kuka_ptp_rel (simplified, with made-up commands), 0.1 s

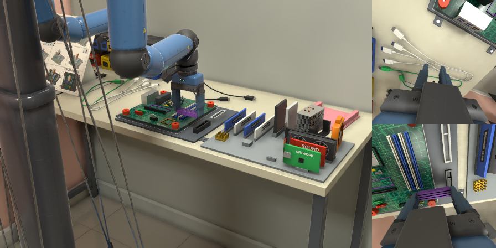R joints -10 -11 101 -1 -90 9, 365 -171 887, 1 -1 -100, 0 -100 1, 79. L joints -2 7 86 0 -93 -74, 482 200 909, 0 0 -100, -97 -24 0, 29. Torso joints 845. Base. Camera -798 -1001 1489, 74 53 -42, 58 -82 -3

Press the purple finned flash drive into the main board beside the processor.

R: PTP_REL {A1 -4.27, A2 2.43, A3 -2.24, A4 0.07, A5 -0.30, A6 4.51}
R: GRIP(68.0)
